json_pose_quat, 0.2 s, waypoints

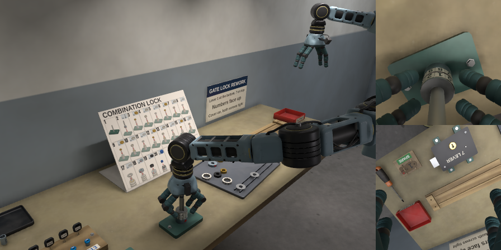R 471 -198 379, 0 0 -100, 44 90 0, 112, tips 19 -66 131, 19 66 131, -19 66 131, -19 -66 131. L 419 624 44, 1 0 -100, -38 -93 0, 39, tips 19 28 118, 19 -27 117, -19 -27 117, -19 27 117. Base. Camera -143 1153 660, 66 -64 -39, -69 -72 2
{"right": {"position": [0.471, -0.198, 0.379], "rotation": [0.001, -0.228, -0.974, 0.002], "gripper": 0.112, "thumb": [0.019, -0.066, 0.131], "index": [0.019, 0.066, 0.131], "middle": [-0.019, 0.066, 0.131], "ring": [-0.019, -0.066, 0.131]}, "left": {"position": [0.419, 0.624, 0.044], "rotation": [0.002, -0.982, 0.191, -0.004], "gripper": 0.039, "thumb": [0.019, 0.028, 0.118], "index": [0.019, -0.027, 0.117], "middle": [-0.019, -0.027, 0.117], "ring": [-0.019, 0.027, 0.117]}, "base": [0.000, 0.000, 0.000]}

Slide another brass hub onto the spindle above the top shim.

{"left": {"position": [0.419, 0.624, 0.045], "rotation": [0.003, -0.981, 0.192, -0.005], "gripper": 0.107, "thumb": [0.019, 0.064, 0.131], "index": [0.019, -0.063, 0.131], "middle": [-0.019, -0.063, 0.131], "ring": [-0.019, 0.063, 0.131]}}
